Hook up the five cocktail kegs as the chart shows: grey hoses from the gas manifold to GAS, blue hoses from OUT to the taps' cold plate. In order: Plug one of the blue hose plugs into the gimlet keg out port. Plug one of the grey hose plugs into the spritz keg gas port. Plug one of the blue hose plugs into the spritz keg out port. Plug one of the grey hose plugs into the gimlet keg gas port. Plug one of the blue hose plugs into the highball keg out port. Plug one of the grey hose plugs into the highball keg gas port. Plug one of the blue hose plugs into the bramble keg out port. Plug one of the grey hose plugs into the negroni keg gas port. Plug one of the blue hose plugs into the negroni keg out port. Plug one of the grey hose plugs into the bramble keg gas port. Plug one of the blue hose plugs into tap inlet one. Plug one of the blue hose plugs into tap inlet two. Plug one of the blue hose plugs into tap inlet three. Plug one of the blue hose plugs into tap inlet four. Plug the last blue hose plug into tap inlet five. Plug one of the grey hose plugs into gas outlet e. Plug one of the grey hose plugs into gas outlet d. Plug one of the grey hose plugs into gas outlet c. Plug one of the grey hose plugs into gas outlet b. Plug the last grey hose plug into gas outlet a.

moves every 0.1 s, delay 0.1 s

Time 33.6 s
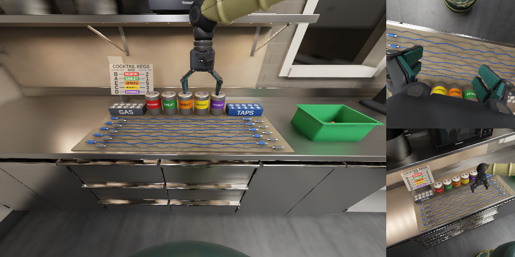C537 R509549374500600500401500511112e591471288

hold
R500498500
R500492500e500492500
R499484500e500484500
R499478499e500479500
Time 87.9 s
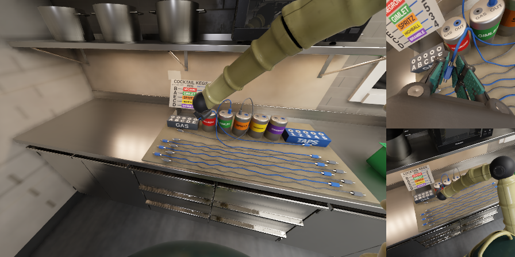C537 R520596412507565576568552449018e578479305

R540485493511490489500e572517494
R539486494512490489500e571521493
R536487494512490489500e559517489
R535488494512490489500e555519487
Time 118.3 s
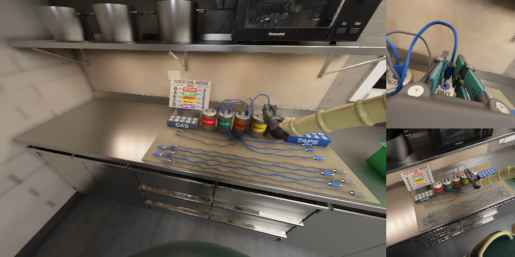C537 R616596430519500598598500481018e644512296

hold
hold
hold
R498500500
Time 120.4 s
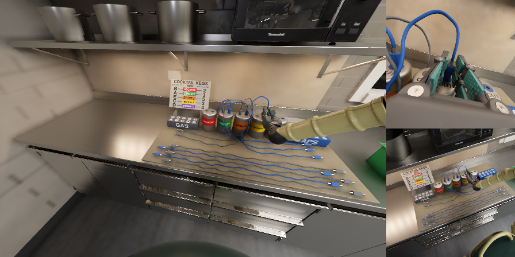C537 R617603431520498598598500480018e645518301

hold
R500505501
R500501501
R500499501
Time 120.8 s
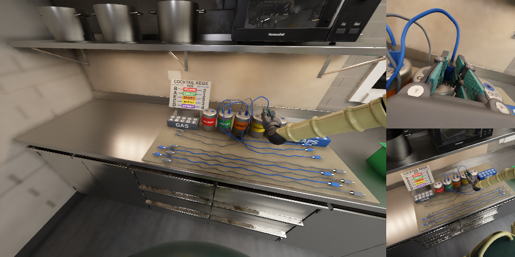C537 R617603430520499598598500480018e645517300

R499497500
R499497500e498496500
R500497500
hold
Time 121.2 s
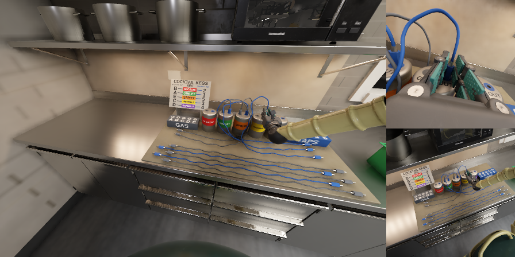C537 R617603430519500598598500481018e644516299

hold
R500497499501500500511
hold
hold
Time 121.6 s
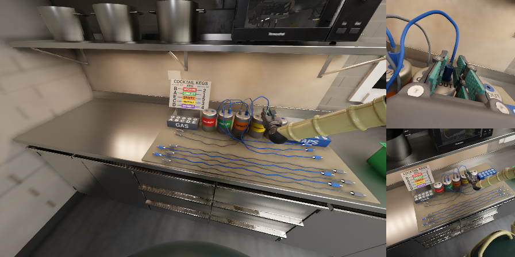C537 R617602430519499598598501481029e644516299

R499501500
R498499495499500499500
R495494484498500499500
R492486472495500497500e498476479
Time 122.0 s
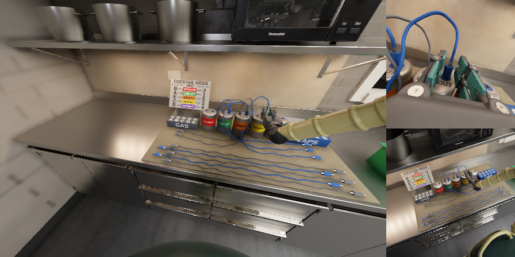C537 R617602427519501598598500481029e645514297

R492480464491500493500e490461470
R491478462487499491500e482452466
R493481465485499490500e475449466
R496485468484499490500e468450470
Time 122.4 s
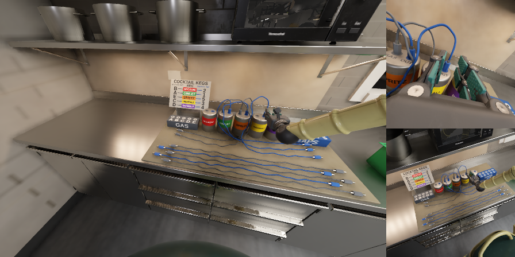C537 R614593412519514597597485483029e639496284

R498489470483499490500
R499492471483498490500
R500496470484498489500
R503499471484498489500e454464483
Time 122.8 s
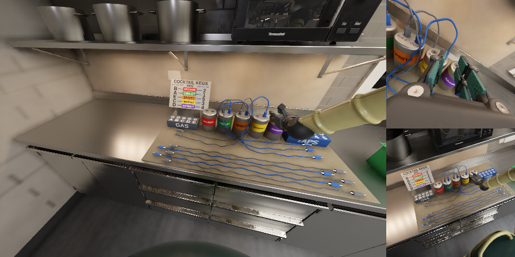C537 R614590399520533592594467492029e624478272

R506502473483498490500e452467486
R508504474483497490500e454472489
R511505475483496490500e457477492
R516506476483496491507e460481494
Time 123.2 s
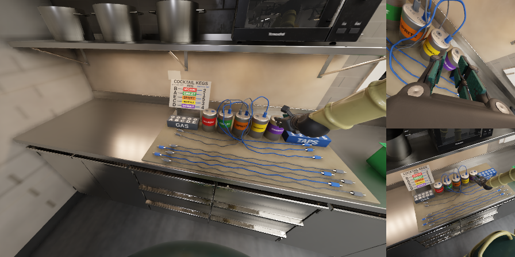C537 R618591388522551583588453506029e607467266

R520507478483496492500e464485497
R524507480483496492500e471490500
R528507482483495492500
R532508483483494492500
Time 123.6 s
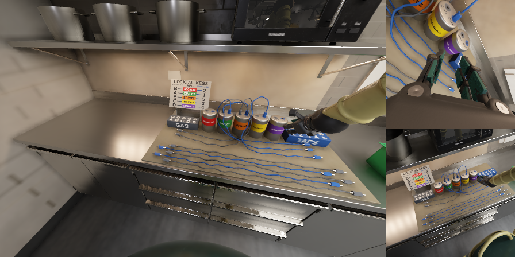C537 R628594379524566571581446524036e597462265

R536509484483493493500
R538509485484492495500
R540509486484492496500
R541510486484491496500
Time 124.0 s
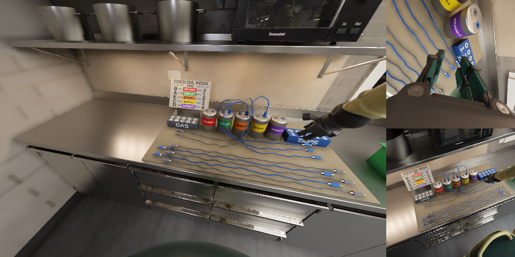C537 R644598372522580556572448546036e599463265

R539511488485490497500
R537512488485489499500e532513500
R537514488485488499500
R537515487486488500500
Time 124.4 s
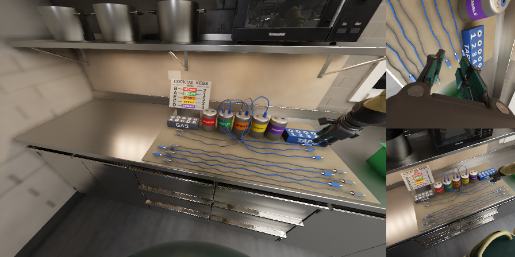C537 R661603367517590540561459568036e611469266

R534516487487488501500
R531517487487487501500
R528519488487487501500
R527522488488487502500e532524506
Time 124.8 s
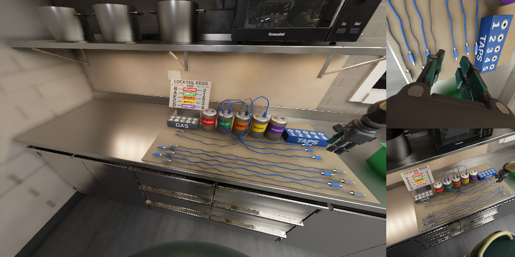C537 R675611361509597524547475585036e626477268

R526525488488487502500e533527506
R525528488488487502500
R521531491489487502500
R515531493491489502500
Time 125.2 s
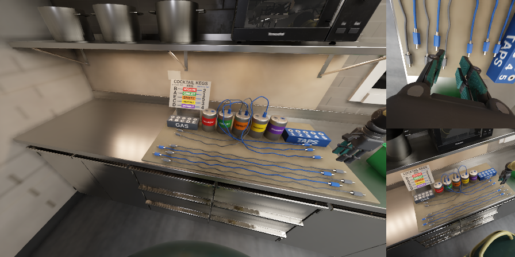C537 R685623357502600508529492595036e639489272

R509529494494492502500
R505524496496495501500
R501518498497497501500
R499510501
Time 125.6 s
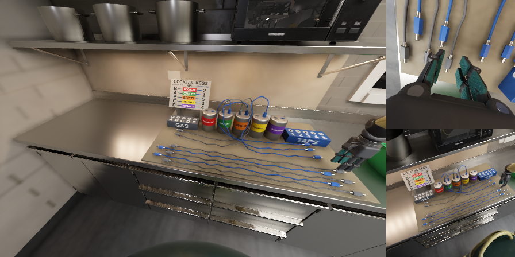C537 R688634355499600500520500598036e644497277

R498504501
R499500499
hold
hold
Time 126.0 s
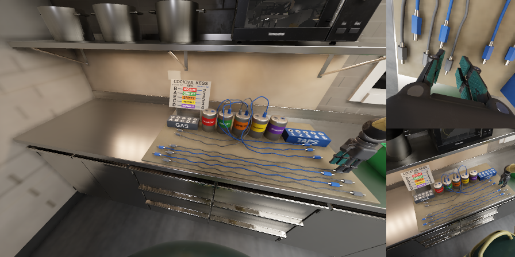C537 R689636355499600500520500598036e644498278

R499506500500499500492e504504501
R499513500e505508503
R499516500e505509505
R499515500e504508505
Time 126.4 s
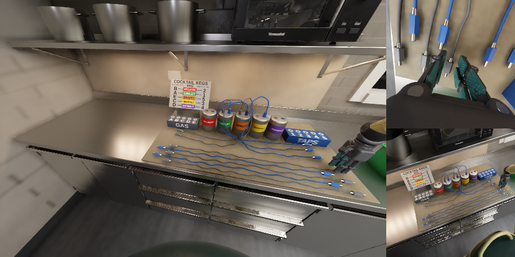C537 R688640355499600500519501598028e646500279

R499510500e503505504
R499507499e502504503
Re501502502
hold
